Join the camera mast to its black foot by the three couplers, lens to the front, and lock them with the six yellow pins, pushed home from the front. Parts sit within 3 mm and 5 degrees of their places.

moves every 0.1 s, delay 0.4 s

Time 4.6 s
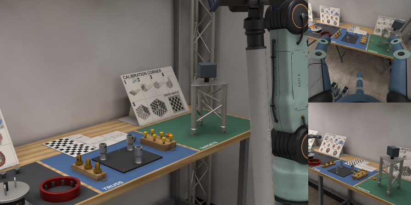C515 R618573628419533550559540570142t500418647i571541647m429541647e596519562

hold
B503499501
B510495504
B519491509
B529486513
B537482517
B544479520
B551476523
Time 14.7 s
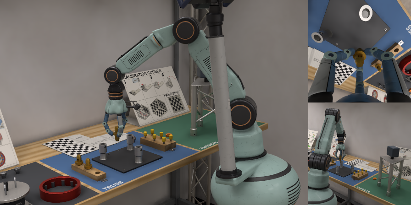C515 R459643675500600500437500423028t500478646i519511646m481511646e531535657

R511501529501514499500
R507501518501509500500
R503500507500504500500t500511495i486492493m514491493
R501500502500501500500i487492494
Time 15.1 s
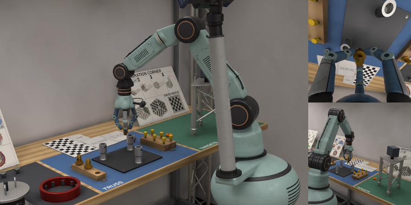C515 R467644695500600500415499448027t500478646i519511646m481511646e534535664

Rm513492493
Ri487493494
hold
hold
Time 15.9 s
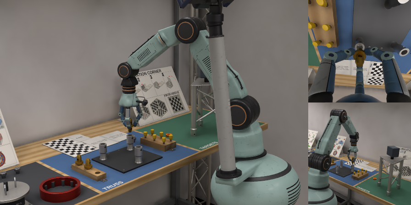C515 R470644705500600500408500461028t500479646i519511646m481511646e535536668

R500511500
R500511500
R500511500
R500511500
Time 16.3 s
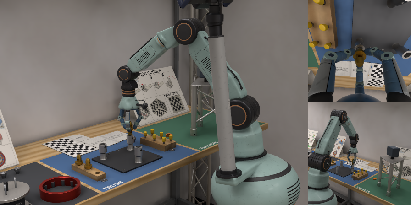C515 R470648704500600501408500461028t500479646i519511646m481511646e533537668

R500509500i486492493m514491493
R500506500
hold
hold
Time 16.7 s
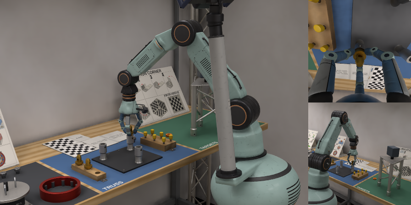C515 R470653704500600501408500461028t500478646i519511646m481511646e531539670

Rt500512495i486491493m515490492
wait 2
Rt500506498i492495497m508495497
Rt500500499i499500500m501500500
Rt500498500i502501500m498501500
R500502500t500496500i504502500m497502500
Rt500492500i507504500m493504500
Rt500491500i507504500m493504500
Rt500494500
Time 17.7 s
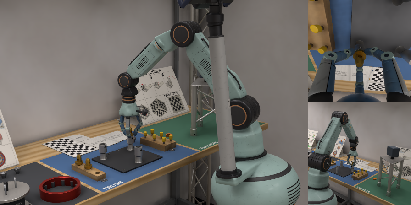C515 R470655704500600501408500461028t500478646i519511646m481511646e530539670

hold
R500496500i501501501
R500491500
R499483499500499500500
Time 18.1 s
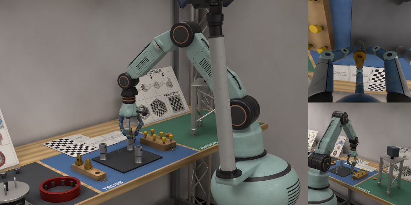C515 R470655704500600501408500461043t500470646i525514646m475514646e530540670

R497474498500497500500
R491475491500491500500t500500501
R482484481500481499500
R474494472499473499500
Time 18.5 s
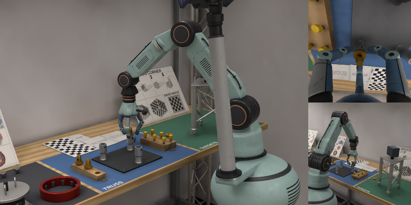C515 R470654704500600501408500461048t500468646i528516646m472516646e531539670

R467500466499467500500
R466504464499464500500
R466505464500463500500
R465504464500463500500
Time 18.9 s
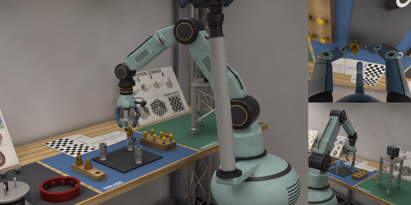C515 R466644700500600501415501447049t500468647i528516647m472516646e532537666

R465504463499463501500
R466504463499464501500
R466504464499464500500
R466504464499464500500
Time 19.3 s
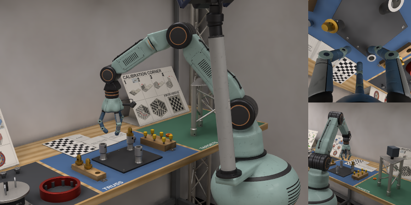C515 R451645685501600501454501411048t500468647i528516647m472516646e524541662

R465505463499463501500
R468507466499466501500
R473510472500472501500
R482514481500481501500
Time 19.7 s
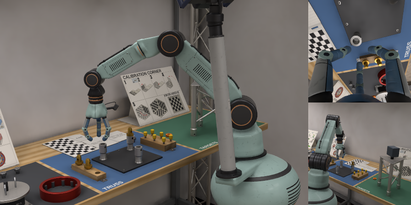C515 R436647669501600501508501400048t500468647i528516647m472516646e514548656

R492516491499491501500
R498513498
R500506501500500500500
hold
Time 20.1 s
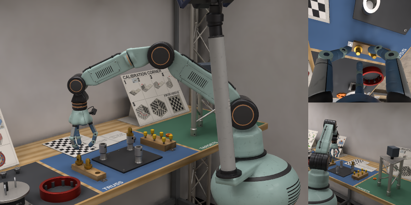C515 R423650654501600501555500417048t500468647i528516647m472516646e505559649

hold
hold
hold
R501504500
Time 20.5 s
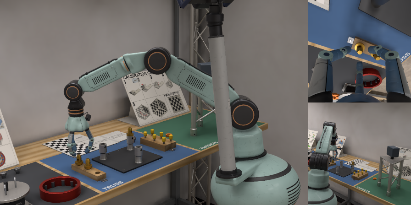C515 R420655652500600500562500422048t500468647i528516647m472516646e502563648

R501509499
R500515499
R500518500
R500518500
R500516500t500506500i495497500m504498501
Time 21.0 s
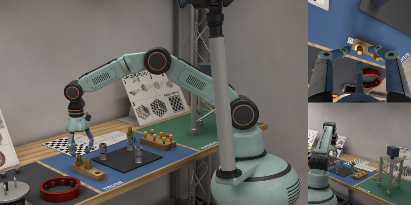C515 R421656652500600500562500422048t500468647i528516647m472516646e502563648

R501512500m509495501
R500507500t500506500i495497500
Rt500506500i495497500m505497500
R500501500t500504499i495497499m504497498
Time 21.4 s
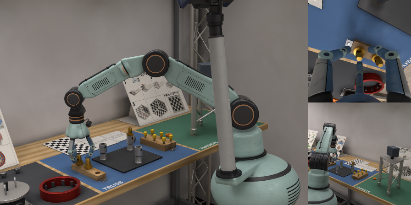C515 R421663652500600500562500421048t500468647i528516647m472516646e500565648

Rt500512495i486491493m514492493
Rt500510496i489493495m512493494
R500499500t500508497i490495496m510494496
R500495500t500509497i489494496m511494495
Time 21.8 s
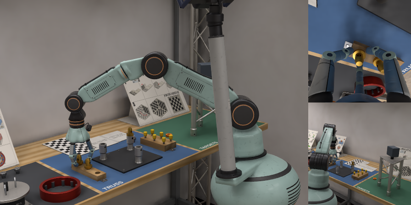C515 R421666652500600500562500421034t500475647i522513647m480512647e499567648

R500489500i489494495
R500480500
R500473500500501500500t500508497i490494495
R503471502500507500500t500507497i491495496m510494496
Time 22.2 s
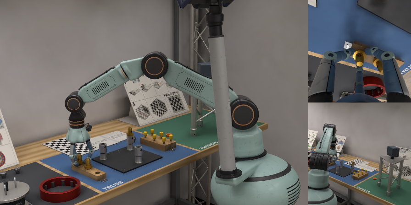C515 R421666652500600500562500421028t500478646i519511646m481511646e500567648

R506473506500514500500i492495496m509495496
R509478511500524500500t500506498i492496497m508495497
R512481515500533500500
R514484517500538500500t500507497i491495496m510494496
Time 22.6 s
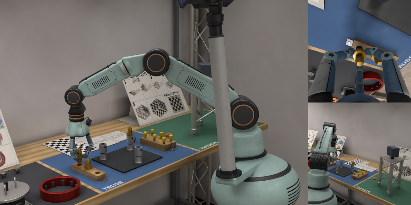C515 R421658652500600500561500421028t500478646i519511646m481511646e502563648

R515486517500540499500t500508497i490494496m511494495
R516489517500540499500
R516492518500541500500m510494495
R515495518500541500500i491495496m510495496
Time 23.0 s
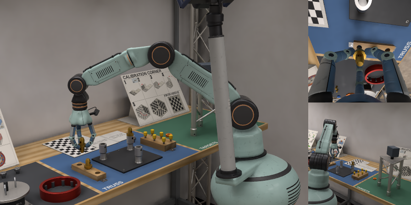C515 R424648656500600500531500405029t500478646i519511646m481511646e507556650

R515498517501540499500
R515501517501540499500t500507497m509495496
R514502517500540500500i492495496
R514502517500538500500t500506498m508495497
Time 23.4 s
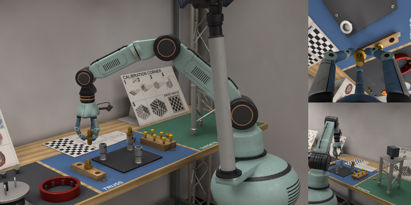C515 R431643664500600500470500405028t500478646i519511646m481511646e512550654

R513502515500535500500
R509501511500526500500t500507497i491495496m509494496
R506501506500515499500
R503501503500507499500t500506498i493497498m508496497
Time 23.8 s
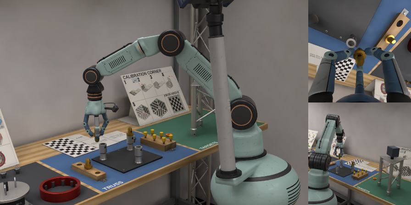C515 R438643671500600500421500439028t500478646i519511646m481511646e517546657

Rt500504498i495497498m506497497
Ri494497498m507496497
R500500500501500500500m506496497
Rt500505498i493496497m507496497
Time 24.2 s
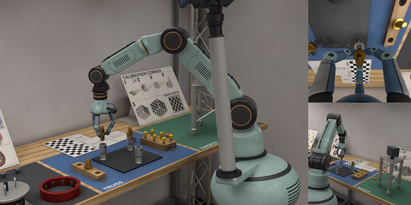C515 R442644676500600500403500474028t500478646i519511646m481511647e519545659

Rt500507498i491495496m509495496
Rt500508497i490495495m510494495
hold
R500500500499500501500i491495496
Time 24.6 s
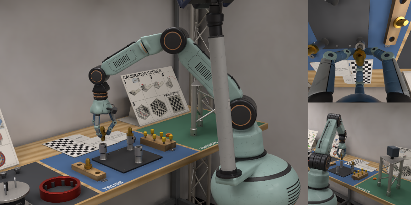C515 R442644676500600500403500476029t500477646i520512646m481511647e519545659

R500504500497501502500m510495496
R500509500496501502500
R499511499497501502500
R500511499
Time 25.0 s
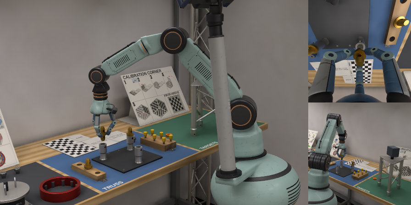C515 R442644676500600501403501476028t500478646i519511646m481510646e519545659

R500511500
R500511500
R500511500
R500510500
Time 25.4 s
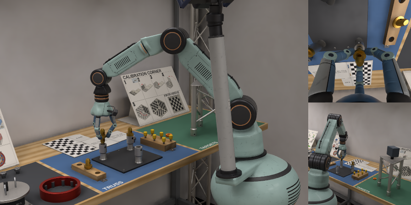C515 R442647676498600496403497478028t500478646i519511646m481511646e519545660

R500508500
R500506500
hold
hold
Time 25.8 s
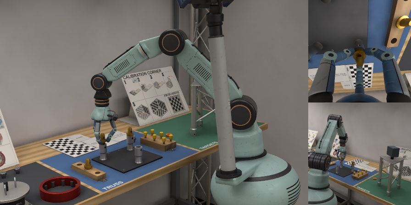C515 R442652676497600496403497478028t500478646i519511646m481511646e517547660

Ri490494496m511494495
hold
hold
Rt500504499i495497498m506497498
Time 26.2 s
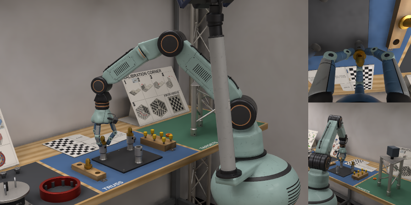C515 R442655676497600496403497478028t500478646i519511646m481511646e516548661

Rt500501500i499500500m500500501
Rt500498500i502501500m498501500
Rt500496500i504502500m496502500
Rt500491500i507504500m492505499
Rt500491500i507504500
Rt500495500m495503500
Ri502501500
R500497500
R500492500
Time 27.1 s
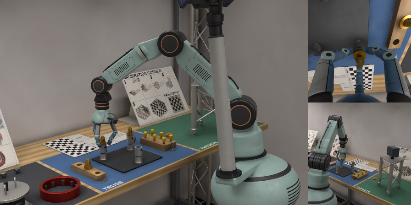C515 R442655676497600496403497478041t500471646i524514646m476514647e516548661

R500484499
R499475497500499500500
R496475489500497500500
R493485477501494499500
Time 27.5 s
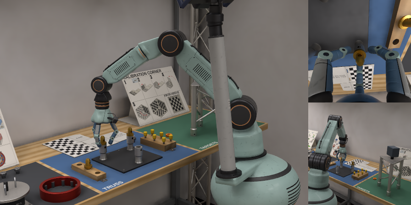C515 R442654676497600496403496478048t500468646i528516646m473516647e517548661

R489496465501491499500
R486504458501489499500
R486508454502488499500
R486508453502488499500
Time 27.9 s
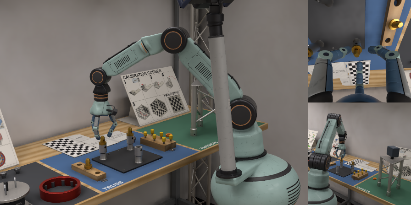C515 R441645673497600496403496475048t500468646i528516646m473516647e519544659

R487510458501490500500
R489514466501492500500
R493517478501494500500
R497517491500497500500
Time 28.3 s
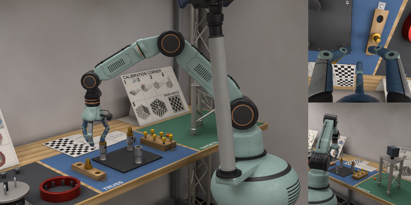C515 R435646654500600499409499459048t500468646i528516646m473516647e515546651

R500512498
R500505501
hold
hold
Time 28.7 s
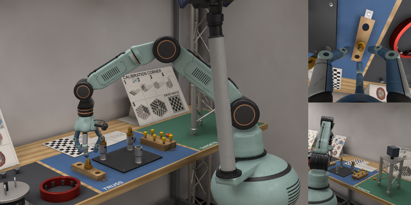C515 R431653641500600501414501449048t500468646i528516646m473516647e510551644

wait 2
R500505500
R500510499
R500515499
R500518499
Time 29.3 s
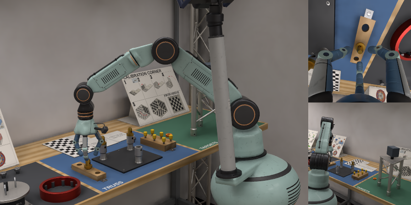C515 R431655641500600500414500449048t500468646i528516646m473516647e509553644

R500518500
R500516500t500505500i495497500m504497500
R500511500t500510500i491495500
R500507500t500504500i496498500m504497500
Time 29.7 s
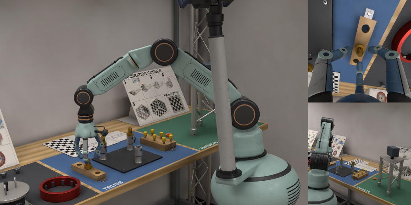C515 R431659641500600500414500449048t500468646i528516646m473516647e507554644

Rt500504500i496497500m505498500
R500501500t500503500i497498500m505498500
Rt500502499i497498499m503499499
Rt500511496i486492494m513492494
